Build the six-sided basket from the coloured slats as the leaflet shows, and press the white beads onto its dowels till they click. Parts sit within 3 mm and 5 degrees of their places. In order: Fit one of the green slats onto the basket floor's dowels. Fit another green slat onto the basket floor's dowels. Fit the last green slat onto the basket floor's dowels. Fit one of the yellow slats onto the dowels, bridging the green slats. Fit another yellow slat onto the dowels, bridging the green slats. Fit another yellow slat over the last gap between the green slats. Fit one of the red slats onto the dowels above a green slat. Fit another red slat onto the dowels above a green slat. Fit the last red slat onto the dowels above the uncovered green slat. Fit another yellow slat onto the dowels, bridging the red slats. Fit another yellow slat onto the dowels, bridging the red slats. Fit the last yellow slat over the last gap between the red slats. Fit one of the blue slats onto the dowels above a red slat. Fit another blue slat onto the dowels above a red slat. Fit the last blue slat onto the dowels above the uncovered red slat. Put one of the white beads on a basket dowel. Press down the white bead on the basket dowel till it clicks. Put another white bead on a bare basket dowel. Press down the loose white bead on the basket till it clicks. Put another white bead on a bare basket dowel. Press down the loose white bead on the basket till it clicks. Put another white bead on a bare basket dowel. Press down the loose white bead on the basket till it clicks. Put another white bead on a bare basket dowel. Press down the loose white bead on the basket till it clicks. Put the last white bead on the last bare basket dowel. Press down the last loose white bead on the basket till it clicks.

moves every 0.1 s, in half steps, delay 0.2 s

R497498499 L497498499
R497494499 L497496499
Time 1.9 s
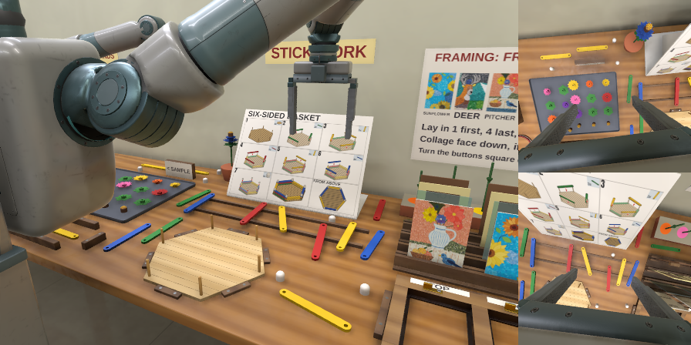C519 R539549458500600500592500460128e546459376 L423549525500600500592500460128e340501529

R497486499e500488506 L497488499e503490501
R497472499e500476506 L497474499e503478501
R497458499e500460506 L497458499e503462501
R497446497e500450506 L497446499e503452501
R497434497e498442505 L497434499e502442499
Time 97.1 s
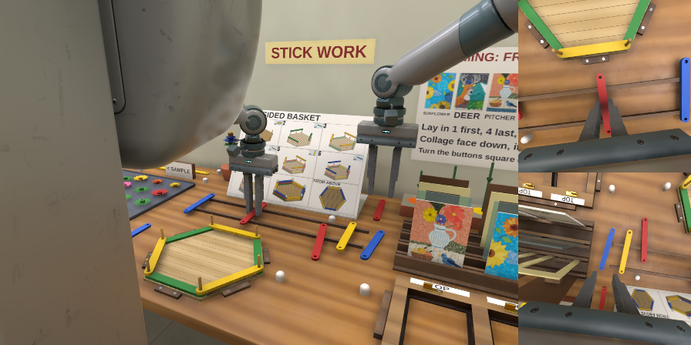C519 R576583443500600500410500544036e612470381 L497608471500600500410500544017e424499455

hold
L497478497
L493454494502502499500
L479426485502512499500e472446517
L456410470500524500500
L423416446498536501500
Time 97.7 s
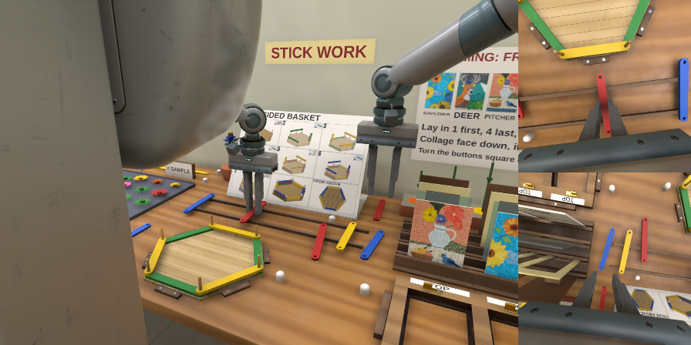C519 R576583443500600500410500544036e612470381 L497603470501600500411500546017e422495457

L393434426498544501500
L374460410498548501500e387456508
L367480402498550501500e389466501
L370496405499548503500
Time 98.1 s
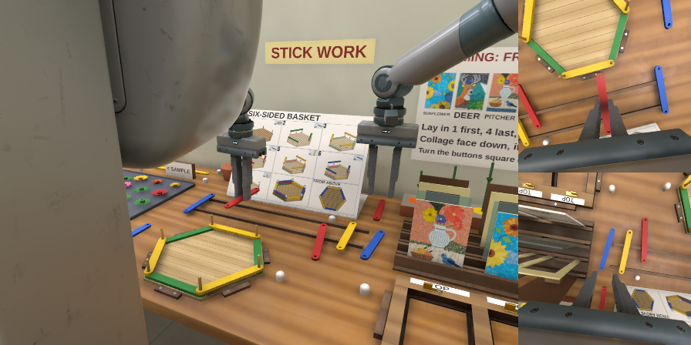C519 R576583443500600500410500544036e612470381 L485592462501600501421500561017e406485460

L381506411499544503500
L400514426498534501500
L419520442498524501500
L445524459
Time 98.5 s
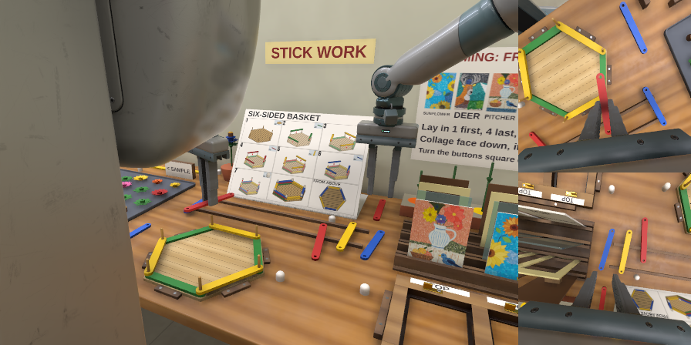C519 R576583443500600500410500544036e612470381 L463592446500600501441499581017e390482458

L469526476
L484524487
L493518494
hold
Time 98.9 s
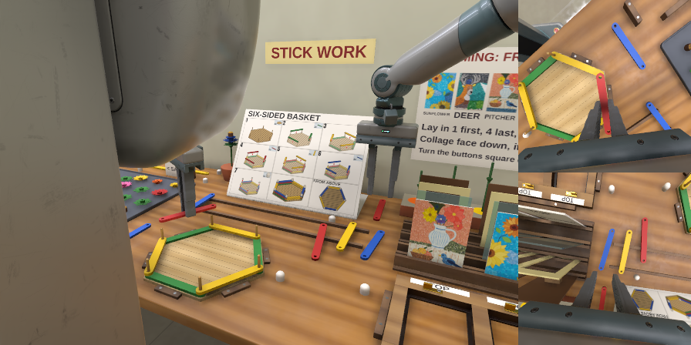C519 R575583443500600500410500544036e612470381 L456596441500600500446500584017e385485457

hold
L499500498
hold
hold
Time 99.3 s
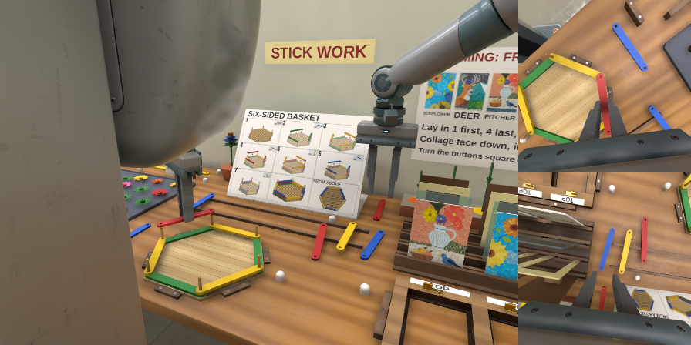C519 R576583443500600500410500544036e612470381 L456597441500600500446500584017e385486457

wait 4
L499500498
L499502498
L499506498
L499506498
L499508498
L499510498
L497512499
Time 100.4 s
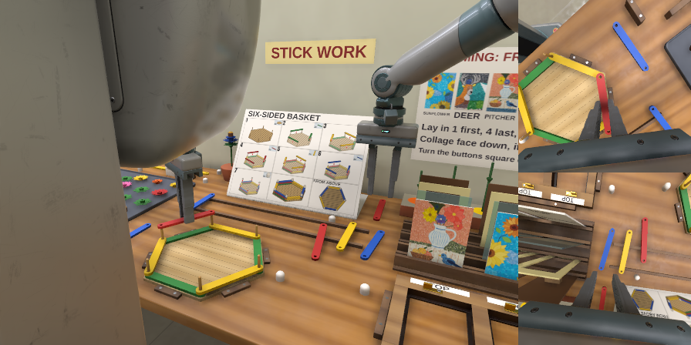C519 R576583443500600500410500544036e612470381 L456598441500600500446500584017e385487457

L497514499
L497514499
L499514498
L499514498
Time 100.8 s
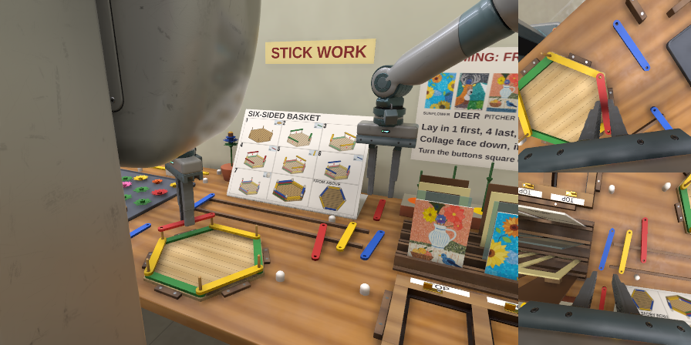C519 R576583443500600500410500544036e612470381 L456601441500600500446500584017e386488457

L499514498
L497514499
L497514499
L497514499
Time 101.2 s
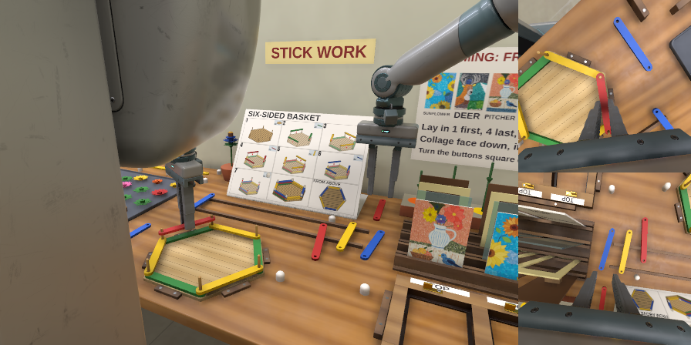C519 R576583443500600500410500544036e612470381 L456603441500600500446500584017e386490457

L499514498
hold
hold
hold
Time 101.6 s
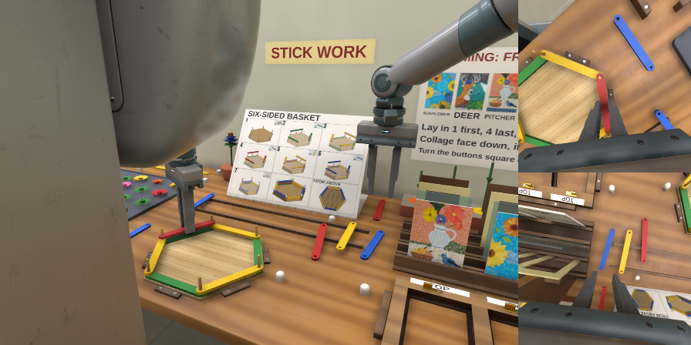C519 R576583443500600500410500544036e612470381 L456606441500600500446500584017e387492456

hold
R505492517 L497500499500502500511
R513484538 L497496499
R523474570 L497480499
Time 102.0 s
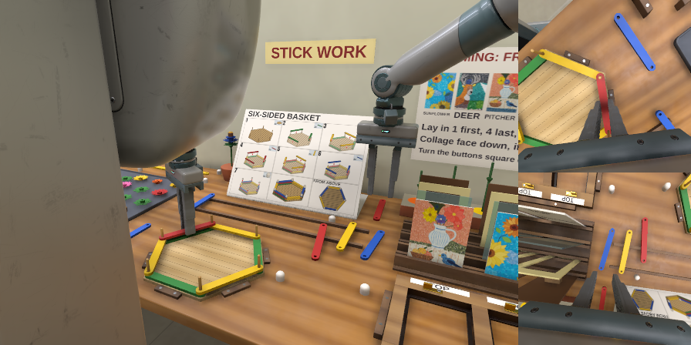C519 R576583444500600500410500544036e612470381 L456606441500600500446500584028e387492456

R531468589 L499458498500500500508
R530468593 L499430498
R527470584e464504546 L499410498
R521476565e470502538 L499408498
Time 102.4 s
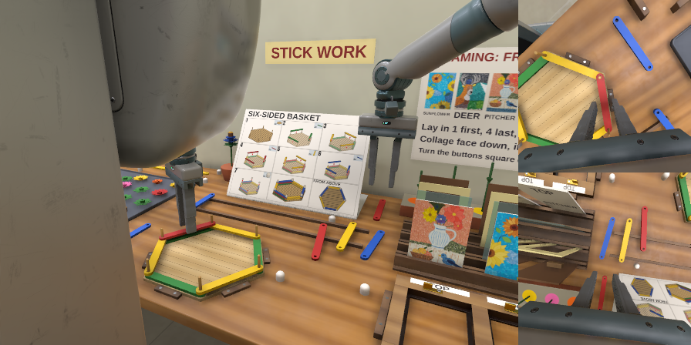C519 R581579458500600499410500544036e608470387 L456599441500600500446500584036e386488457

R516480547e475502529 L499418498
R510486531e483504522 L499438496
R507490519e487504516 L499454498
R502494510 L499470498
